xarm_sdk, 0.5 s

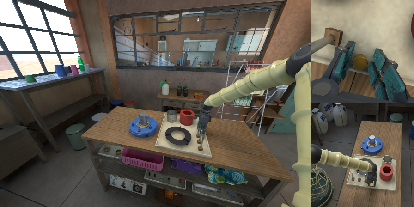R 751 -466 870, 0 -1 -100, 93 -36 0, 39. Camera 142 -13 1434, 89 -12 -44, -13 -99 0
arm.set_servo_cartesian([751.3, -466.3, 870.3, 179.8, 0.3, 68.9])
arm.set_gripper_position(297)

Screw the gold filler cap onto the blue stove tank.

arm.set_servo_cartesian([750.8, -466.6, 869.7, 179.7, 0.3, 68.9])
arm.set_gripper_position(137)
